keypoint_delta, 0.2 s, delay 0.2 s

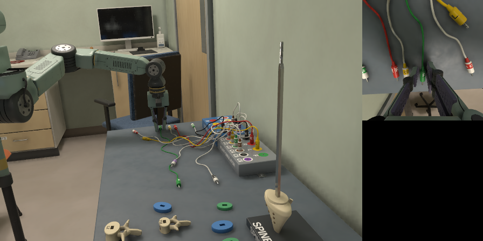R -115 441 1346, -1 100 7, -100 0 -9, 19. Base. Camera 1221, -2 30 95, 100 6 0

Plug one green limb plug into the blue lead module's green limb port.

R500503500481500498519500502 B500500500
